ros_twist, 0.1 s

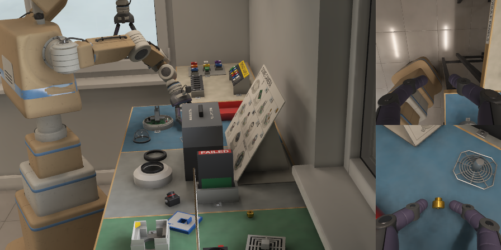R 493 -293 775, 9 -62 -78, -99 -14 0, 32, tips 0 -25 146, 0 24 146. L 486 302 1004, 0 0 -100, 88 -48 0, 32, tips 0 24 146, 0 -24 147. Base. Camera -421 -1974 1526, 44 82 -36, 87 -49 -6

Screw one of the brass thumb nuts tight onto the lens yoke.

right_twist: {linear: {x: 0.000, y: 0.000, z: 0.000}, angular: {x: 0.00, y: 0.00, z: 0.00}}
right_gripper: {position: 0.027}
right_thumb: {thumb_x: 0.000, thumb_y: 0.054, thumb_z: 0.004}
right_index: {index_x: 0.000, index_y: -0.040, index_z: -0.001}
left_twist: {linear: {x: 0.000, y: 0.000, z: 0.000}, angular: {x: 0.00, y: 0.00, z: 0.00}}
left_gripper: {position: 0.032}
left_thumb: {thumb_x: 0.000, thumb_y: 0.000, thumb_z: 0.000}
left_index: {index_x: 0.000, index_y: 0.000, index_z: 0.000}
cmd_vel: {linear: {x: 0.000, y: 0.000}, angular: {z: 0.00}}
